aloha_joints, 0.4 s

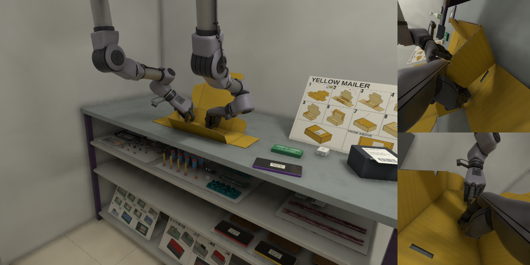R joints 10 -6 61 56 -72 -107, 406 -28 14, 9 36 -93, 3 93 37, 0, tips 15 48 120, 21 54 127, 5 52 125, -11 51 122, -29 52 110. L joints -6 -8 85 37 -57 -121, 414 108 21, 54 0 -84, 3 100 2, 0, tips 8 -38 121, 20 -39 120, 5 -58 126, -12 -43 57, -28 -39 50. Torso joints 647. Base. Camera -562 -643 406, 77 54 -34, 58 -81 3
[-0.113, -0.140, 1.489, 0.648, -0.990, -2.105, 0.00, 0.008, -0.038, 0.121, 0.020, -0.039, 0.120, 0.005, -0.058, 0.126, -0.012, -0.043, 0.057, -0.028, -0.039, 0.050, 0.180, -0.108, 1.058, 0.973, -1.265, -1.865, 0.00, 0.015, 0.048, 0.120, 0.021, 0.054, 0.127, 0.005, 0.052, 0.125, -0.011, 0.051, 0.122, -0.029, 0.052, 0.110, 0.647, 0.000, 0.000, 0.000]

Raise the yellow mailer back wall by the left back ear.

[-0.103, -0.134, 1.471, 0.648, -0.999, -2.091, 0.14, 0.014, -0.032, 0.124, 0.022, -0.060, 0.125, 0.005, -0.061, 0.125, -0.012, -0.040, 0.063, -0.027, -0.038, 0.063, 0.181, -0.111, 1.013, 0.955, -1.237, -1.887, 0.00, 0.015, 0.055, 0.116, 0.020, 0.043, 0.123, 0.005, 0.047, 0.124, -0.012, 0.051, 0.122, -0.029, 0.052, 0.110, 0.645, 0.000, 0.000, 0.000]
